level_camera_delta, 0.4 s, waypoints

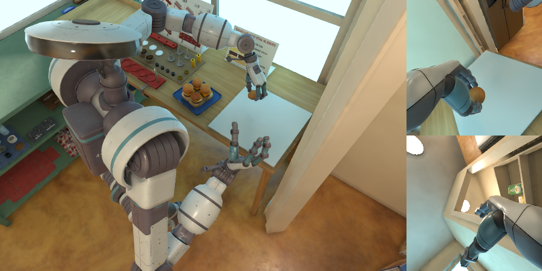R 112 749 500, 15 -81 57, 53 -42 -74, 119, tips 21 -14 152, 30 130 154, 6 130 154. L 209 1028 933, 1 100 0, -55 1 83, 43, tips 21 -26 153, 33 -90 154, 9 -89 154. Base. Camera 1998, -4 83 55, 100 5 0

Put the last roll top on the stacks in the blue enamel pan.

R500500500500500500500t500500500i500500500m500500500 L402501520500524502498t500499500i500500500m500501500 B500500500
